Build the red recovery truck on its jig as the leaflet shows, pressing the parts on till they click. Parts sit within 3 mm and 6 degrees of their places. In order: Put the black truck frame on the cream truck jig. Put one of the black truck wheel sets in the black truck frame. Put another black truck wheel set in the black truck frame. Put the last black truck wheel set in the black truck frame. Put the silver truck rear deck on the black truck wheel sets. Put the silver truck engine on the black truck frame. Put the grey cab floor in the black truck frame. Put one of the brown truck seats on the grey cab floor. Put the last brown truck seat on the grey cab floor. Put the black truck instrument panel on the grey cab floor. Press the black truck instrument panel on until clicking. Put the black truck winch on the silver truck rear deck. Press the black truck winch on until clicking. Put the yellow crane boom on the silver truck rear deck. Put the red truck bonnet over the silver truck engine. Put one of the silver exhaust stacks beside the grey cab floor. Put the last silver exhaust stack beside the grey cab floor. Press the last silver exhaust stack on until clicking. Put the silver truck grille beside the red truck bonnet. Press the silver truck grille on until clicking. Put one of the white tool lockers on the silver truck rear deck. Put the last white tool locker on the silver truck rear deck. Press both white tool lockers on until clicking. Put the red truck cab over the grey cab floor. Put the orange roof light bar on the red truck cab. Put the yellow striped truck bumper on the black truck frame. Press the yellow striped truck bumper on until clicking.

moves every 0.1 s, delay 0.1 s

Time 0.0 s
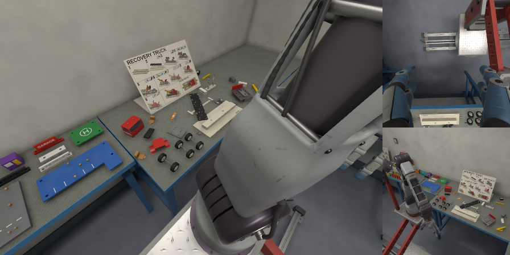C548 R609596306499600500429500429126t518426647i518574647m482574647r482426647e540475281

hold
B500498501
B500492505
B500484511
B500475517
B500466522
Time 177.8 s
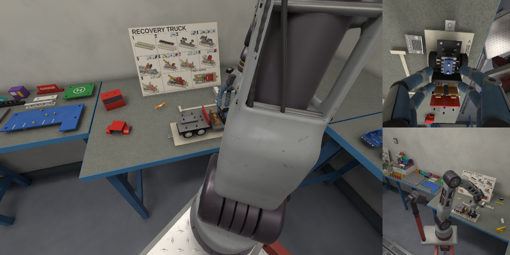C548 R530602359479597492533500406049t518468647i518533647m482531647r482469647e525475299

R500504499m500501500r500499500
R500506500i500504501m500506501r500494501
R500506499
R500508499m500505501r500496501
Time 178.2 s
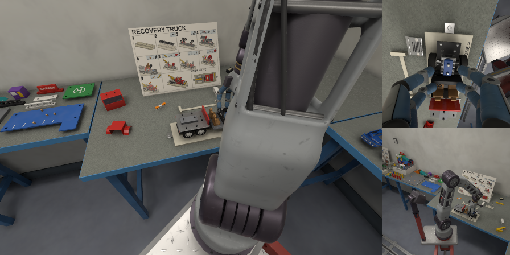C548 R530603359484598494533500406045t518470647i518531647m482528646r482473645e523475298

R500509499r500495502
R499509499m500506502r500495502
R499511499r500494503
Rm500507503r500493503
Rm500508503
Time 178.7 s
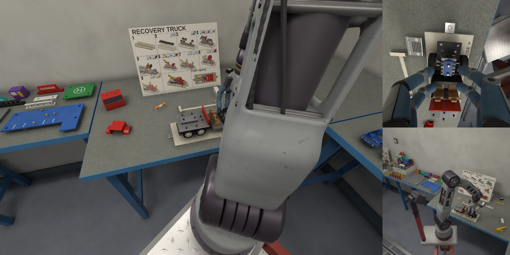C547 R530603359483598494533500406046t518469647i518531647m482528645r482472645e524475298

Rm500508504r500492504
Rm500509504r500491504
Rr500490504
Rm500510504
Rm500511504r500489504
R499508499t500499500i500501500m500513504r500487504
R500502499m500514504r500486504
R500495499m500515503r500485503
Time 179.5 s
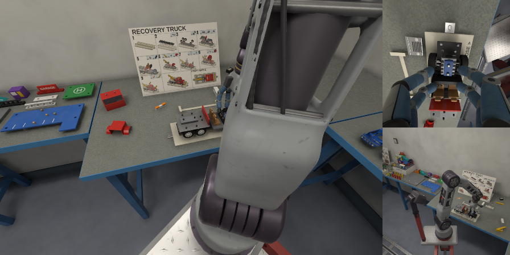C548 R530603359482598494533500406046t518469647i518531647m482528646r482473646e524475298

R501488501500499499500m500514502r500485502
R507483508501496500500m500502499r500496499
R517482520503491500500m500493498r500506498
R524486534505485501500m500491498r500509498
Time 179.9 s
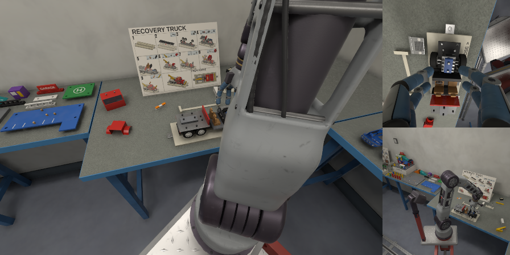C548 R531599360483598494535500406047t518469647i518532647m482542649r482458649e523474296

R527490547507479502500r500508498
R526495557509474502500m500496499
R525497563510471501500
R522499565511470500500
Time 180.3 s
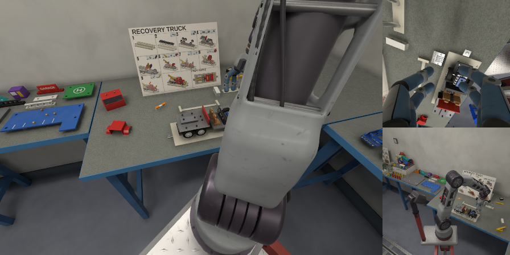C548 R541594377482598498559509420047t518469647i518532647m482533647r482467647e528478306

R521500566512468500500
R518500566513467500500
R516501567513466500500
R514500568513466499500
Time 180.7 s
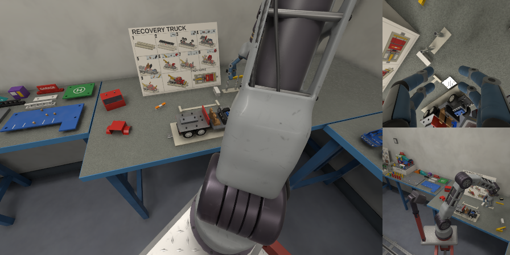C548 R550594404481598505587519455047t518469647i518532647m482532647r482468646e535486323

R512501568513466498500
R510501568514467497500
R508503569514467496500
R506505568513469496500
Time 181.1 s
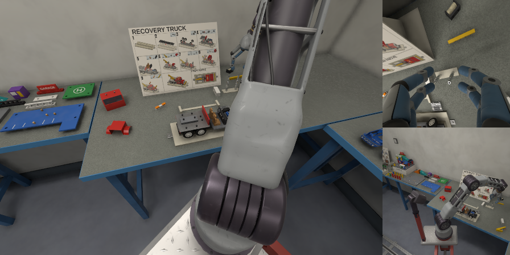C548 R555594432479597512598521504047t518469647i518532647m482532647r482468646e540499341

R503508566513471496500
R500514561512473496500
R497521556511476496500
R494528546509480496500
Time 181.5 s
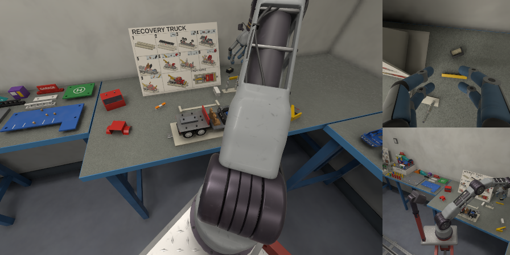C548 R557597458477595519588512546047t518469647i518532647m482532647r482468646e544520358

R492531534508483497500
R492530522506488498500
R495525513504494499500
R497516507502498499500
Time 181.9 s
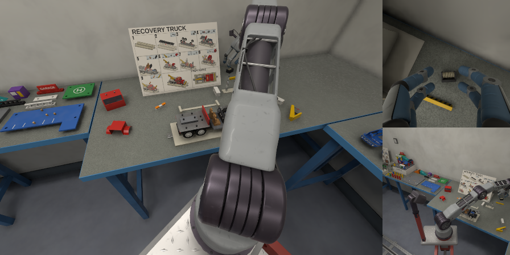C548 R555609473476594523574502567047t518469647i518532647m482532647r482468646e544539368

hold
hold
hold
hold
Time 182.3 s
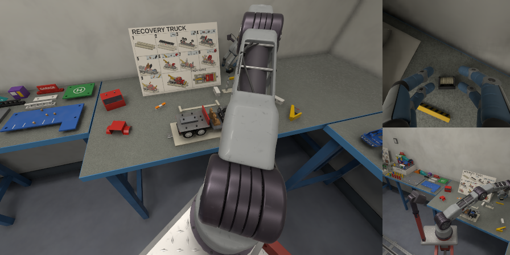C548 R554613475477594524573501569047t518469647i518532647m482532647r482468646e544542369

R500500500
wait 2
R500502500
R500505500
R499509501
R498511502
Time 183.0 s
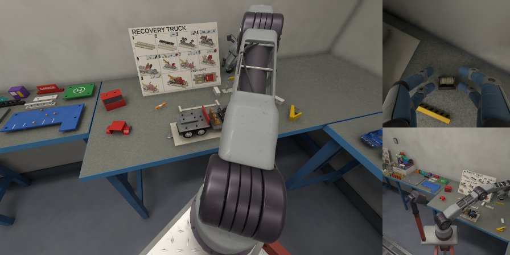C548 R554614475477594524573501568047t518469647i518532647m482532647r482468646e544542369

R498510502
R499508501
R499506501
R499504500
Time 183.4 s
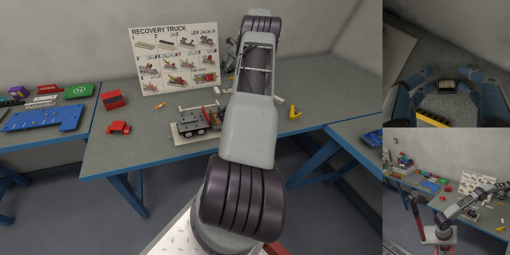C548 R553618475477594524573501568047t518469647i518532647m482532647r482468646e543544370

hold
R500501500
hold
hold
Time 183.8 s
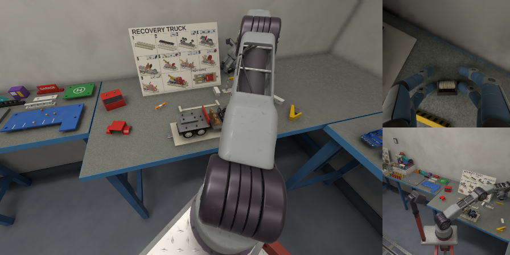C548 R553618476477594524573500568047t518469647i518532647m482532646r482468646e543544370

Rm500493500r500507500
Rm500494501r500506501
hold
Rm500500501r500499501
R500501500m500503501r500496501
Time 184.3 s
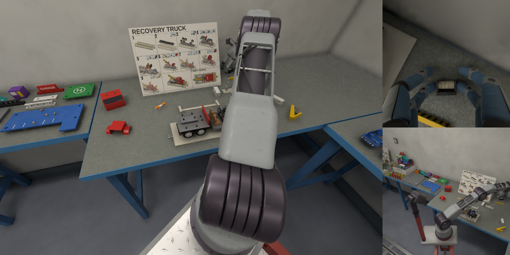C548 R553618476477594524573500568047t518469647i518532647m482528647r482472647e543544370

Rm500505501r500495501
Rm500506501r500494501
hold
hold
R500501500
R500500500
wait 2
Rm500489498r500511498
Rm500488498r500512498
